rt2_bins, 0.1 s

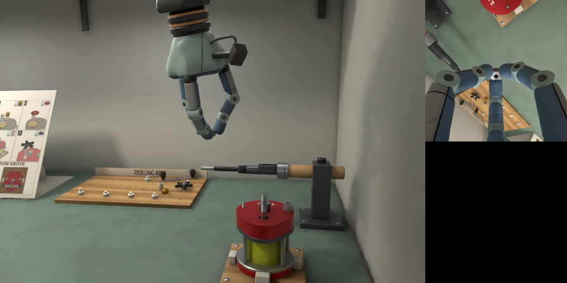R 460 -102 217, 21 -6 -98, -61 77 -18, 9, tips 0 -13 146, 11 6 146, -11 6 146. Base. Camera -31 -373 309, 86 47 -20, 47 -88 -3

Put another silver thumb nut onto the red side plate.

0 124 116 117 131 141 136 255 128 128 128 128 128 128 128 128 128 128 128 128
